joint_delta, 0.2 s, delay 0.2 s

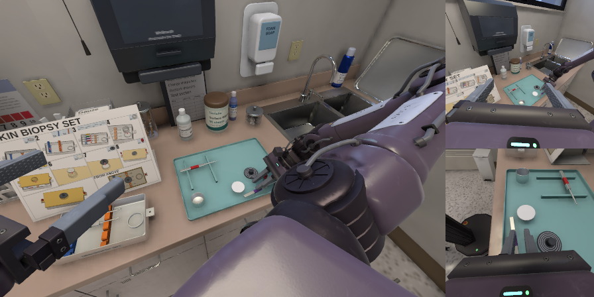R joints 51 117 -108 105 -9 45 -152, 245 -464 35, 43 58 -69, 85 -52 10, 18. L joints 62 23 -20 144 -84 -13 -65, 329 -66 442, 33 -90 -29, -94 -33 -5, 110. Torso joints 821. Base. Head -53 45. Camera 102 -67 625, 43 -56 -71, -79 -61 0

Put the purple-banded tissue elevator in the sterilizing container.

R492512532514434513512500 L499500500501500500499500 B500500500
